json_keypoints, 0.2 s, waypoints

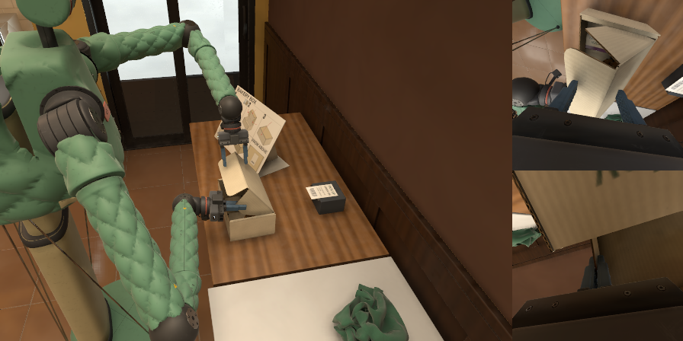R 537 -213 956, 96 -25 -11, 26 96 7, 2. L 566 -52 1036, -6 -38 -92, 99 -15 -1, 71. Base. Camera 199 -1155 1895, 30 73 -61, 93 -37 1
{"right": {"points": [421.5, -182.9, 969.4, 534.2, -223.3, 955.0, 539.9, -201.8, 956.6]}, "left": {"points": [573.3, -7.1, 1147.3, 610.6, -59.0, 1036.1, 521.0, -45.3, 1036.6]}, "base": [0.0, 0.0, 0.000]}

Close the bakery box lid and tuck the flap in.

{"right": {"points": [422.4, -181.8, 972.4, 534.6, -222.1, 955.6, 540.0, -202.9, 957.0]}, "left": {"points": [583.0, -8.0, 1124.2, 621.9, -59.1, 1013.0, 531.4, -46.1, 1012.9]}, "base": [0.0, -0.1, 0.000]}
